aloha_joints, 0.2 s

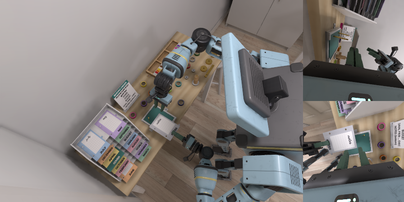R joints 125 24 -95 91 -82 74 2, 545 -41 214, 11 23 -97, 91 -42 0, 30. L joints 66 41 -94 125 124 64 9, 448 56 102, 90 -43 1, 0 2 100, 2. Torso joints 413. Base. Camera 417 404 1224, 16 -42 -89, -98 -18 -9
[1.160, 0.714, -1.644, 2.184, 2.161, 1.115, 0.156, 0.02, 2.190, 0.419, -1.650, 1.592, -1.429, 1.300, 0.033, 0.27, 0.413, 0.000, 0.000, 0.000]

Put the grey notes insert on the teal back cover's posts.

[1.206, 0.578, -1.617, 2.056, 2.236, 1.096, 0.135, 0.03, 2.192, 0.419, -1.649, 1.593, -1.428, 1.300, 0.033, 0.27, 0.412, 0.000, 0.000, 0.000]
